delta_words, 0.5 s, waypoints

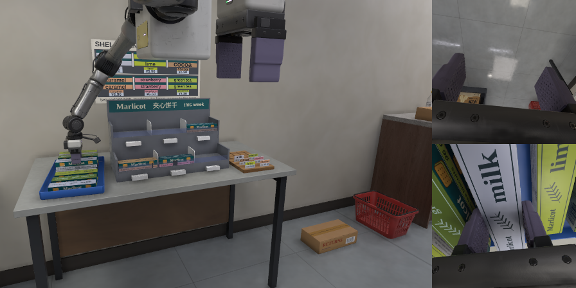R -652 448 1346, 0 100 0, 33 0 -94, 45. L 40 5 421, 0 100 0, -38 0 92, 94. Base. Camera 529, 1 25 97, 100 -3 0

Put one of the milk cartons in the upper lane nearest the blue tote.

R right 2 up 39 close 6 B500500500
